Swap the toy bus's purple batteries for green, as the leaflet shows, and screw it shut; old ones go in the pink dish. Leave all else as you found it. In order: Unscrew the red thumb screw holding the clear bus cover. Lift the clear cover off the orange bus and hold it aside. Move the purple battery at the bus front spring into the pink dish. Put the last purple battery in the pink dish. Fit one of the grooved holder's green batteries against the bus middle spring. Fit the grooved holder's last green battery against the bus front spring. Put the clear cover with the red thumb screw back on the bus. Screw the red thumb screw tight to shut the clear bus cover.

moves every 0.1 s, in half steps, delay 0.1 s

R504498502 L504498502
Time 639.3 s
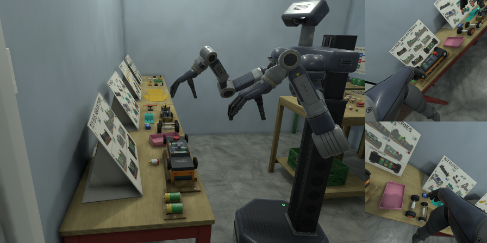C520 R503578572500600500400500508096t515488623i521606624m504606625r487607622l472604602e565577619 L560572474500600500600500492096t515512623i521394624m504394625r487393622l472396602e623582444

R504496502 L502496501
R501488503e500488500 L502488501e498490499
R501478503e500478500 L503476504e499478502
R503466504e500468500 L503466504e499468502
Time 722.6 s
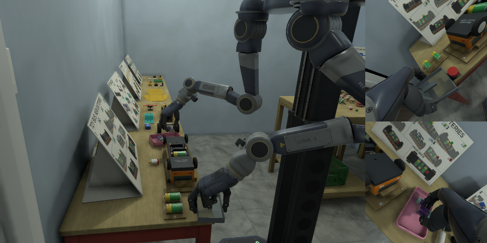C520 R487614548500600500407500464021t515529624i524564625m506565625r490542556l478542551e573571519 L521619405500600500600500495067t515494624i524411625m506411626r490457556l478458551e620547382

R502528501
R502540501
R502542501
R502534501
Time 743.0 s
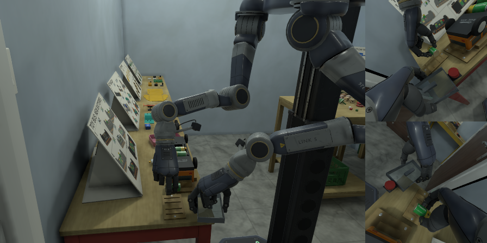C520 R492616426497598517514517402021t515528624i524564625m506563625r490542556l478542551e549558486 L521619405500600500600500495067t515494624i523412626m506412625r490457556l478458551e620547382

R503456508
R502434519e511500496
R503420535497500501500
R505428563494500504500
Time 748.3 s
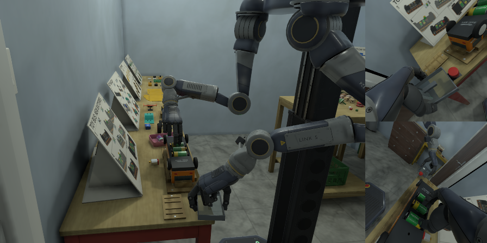C520 R495600488502599489521489403037t515520625i524572625m506572626r490540566l478539559e557569509 L521615405500600500600500495067t516494624i523411626m506412625r490457556l478458551e621546382

R500478509502480501500t500500499e473494500 L501472503
R499486511502482501500e480502532 L500478504
R500490509500482500500e483506554 L500480504
R503492508500484500500e483504556 L500480504500502500500
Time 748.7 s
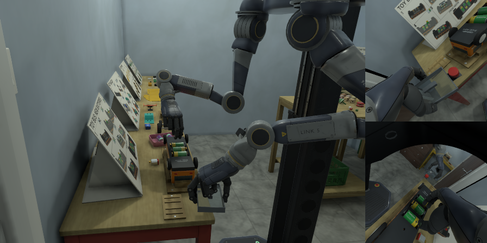C520 R495596489503599490533490406037t515520624i524572625m506572626r490540566l478539559e553569511 L521611405500600500600500495067t516494624i523411626m506412625r490457556l478458551e621546381

R503492508500484500500e484502555 L498480504
R501490507502482501500e481500553 L498480504
R503492508502482501500e477496551 L499480502
R503492508500482500500e479494548 L501480503
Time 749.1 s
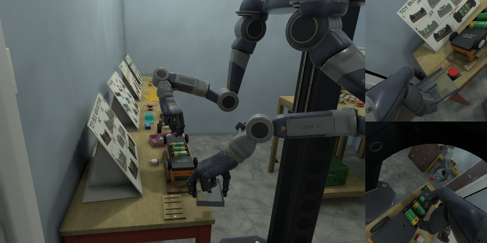C520 R495595491504600491545491411037t515520624i524572625m506572626r490540566l478539559e549569523 L520606406500600500600500494067t516494624i523411626m506412625r490457556l478458551e620545380

R503492508500480500500e475490546 L499478506
R503490512502472501500e466484557 L492472512t502451487
R501490516504464502500e454476567 L484464519500502500500
R502490519504460502500e450468565 L482460523
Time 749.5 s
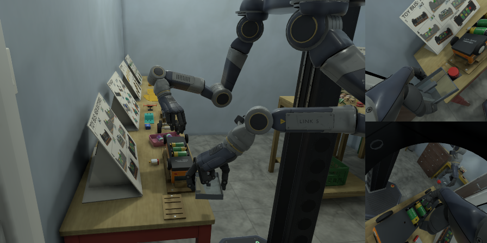C520 R495593493505600494563492423037t515520624i524572625m506572626r490540566l478539559e540565538 L518600408500600500600500494067t516494624i523412626m506412625r490457556l478458551e618547379

R503490517502458501500e449462558 L481460522500502500500
R503486521501446503500e436446562 L469466536502504501500
R503482530502426505500e415422570 L450472562502508501500
R504482533504412506500e409404558 L443482585502508501500e409570549
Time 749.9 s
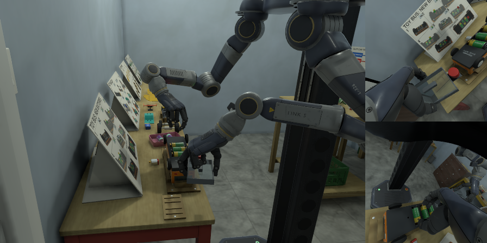C520 R495590497504600497586495449037t515520624i524572625m506572626r490540566l478539559e531558548 L512593414500600501600500491067t515494624i523412626m506412625r490457556l478458551e612551381

R503484530502408505500e414402534 L447494599e415566570
R503490517501414503500e425410512 L461500603500498500500e431556582
R505498504501426503500e436418495 L473502605500496500500e445544589
R507502495501442503500e449434486 L483504607499492502500e456532590
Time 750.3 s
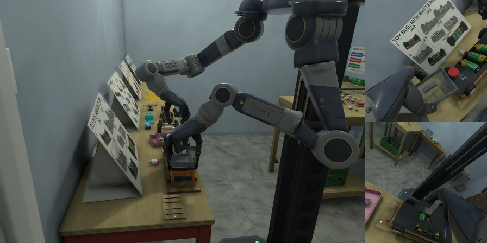C520 R495588502501600500598499519037t515520624i524572625m506572626r490540566l478539559e510534556 L501592439501600502600500490067t515494624i523412626m506412625r490457556l478458551e592567399

R506506487499458502500e461452479 L488506610499490502500
R503506488500476500500e476472481 L493508610502488501500
L496512609502484501500
L499516602499482502500
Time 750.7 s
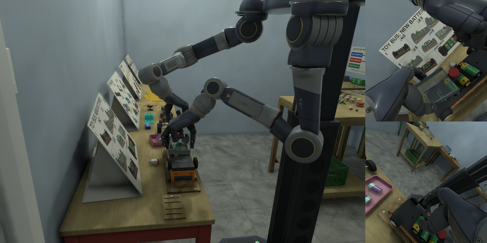C520 R495589501500600501592500538037t515520624i524572625m506572626r490540566l478539559e505527553 L498594460500600502600500498067t515494624i523412626m506412625r490457556l478458551e586571414

L503518589499480502500
L506518565500484500500
L505520540500490500500
L502516519
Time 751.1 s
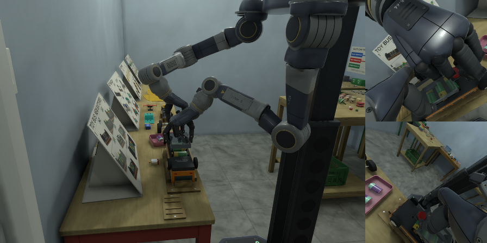C520 R495589501500600500592500538037t515520624i524572625m506572626r490540566l478539559e504527553 L499599478500600501599500512067t515494624i523412626m506412625r490457556l478458551e583571431

L502508505
L501502498502500501500
R503500499
hold
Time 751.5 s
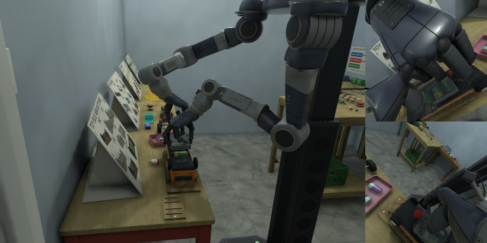C520 R495589501500600500592500538037t515520624i524572625m506572626r490540566l478539559e504527553 L498600479500600501599500512067t515494624i523412626m506412625r490457556l478458551e583571432

L503498499
hold
R504500497 L503496499
R504500495
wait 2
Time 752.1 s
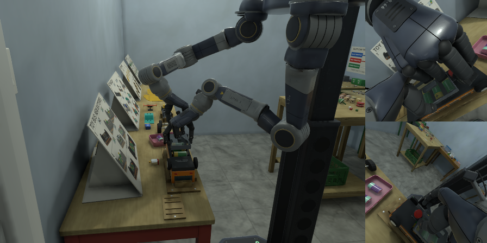C520 R496589500500600500592500538037t515520624i524572625m506572626r490540566l478539559e504527553 L498600479499600502599500512067t515494624i523412626m506412625r490457556l478458551e583571431

R503502499i500499500m500498500
R502516501500504500500t500501500m500498499e497494501
R501532503500506500500t501507499i500496499m500496498r500500499l501500499e496490500
R502534501t500501500i500499500m500499500r501500500l501500500e495490497
